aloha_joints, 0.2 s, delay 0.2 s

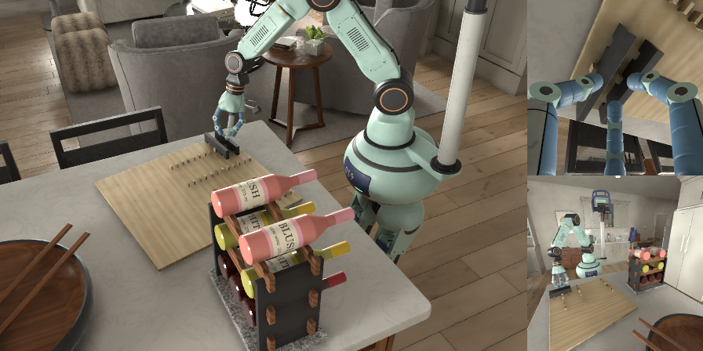R joints 37 28 108 24 33 -66, 445 -274 72, 25 4 -97, 95 17 25, 30, tips 0 -23 147, 20 12 146, -20 11 147. Torso joints 320. Base. Camera 928 1061 954, -33 -73 -60, -90 43 -2
[0.638, 0.493, 1.881, 0.421, 0.572, -1.152, 0.21, 0.000, -0.023, 0.147, 0.020, 0.012, 0.146, -0.020, 0.011, 0.147, 0.320, 0.000, 0.000, 0.000]

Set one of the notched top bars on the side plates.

[0.636, 0.531, 1.888, 0.452, 0.530, -1.186, 0.22, 0.000, -0.024, 0.147, 0.021, 0.012, 0.147, -0.021, 0.012, 0.147, 0.320, 0.000, 0.000, 0.000]
